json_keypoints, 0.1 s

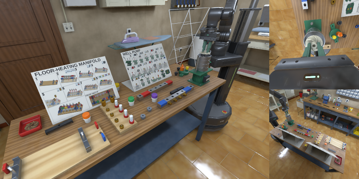R 442 282 1033, 0 0 -100, 39 -92 0, 21. Base. Camera 1131 1086 1297, -16 -84 -52, -98 21 -4
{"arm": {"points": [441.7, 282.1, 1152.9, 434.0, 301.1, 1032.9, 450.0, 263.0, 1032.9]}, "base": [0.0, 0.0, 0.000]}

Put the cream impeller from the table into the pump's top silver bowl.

{"arm": {"points": [440.9, 281.3, 1144.2, 437.2, 290.7, 1024.2, 445.1, 271.9, 1024.3]}, "base": [0.1, -0.1, 0.000]}
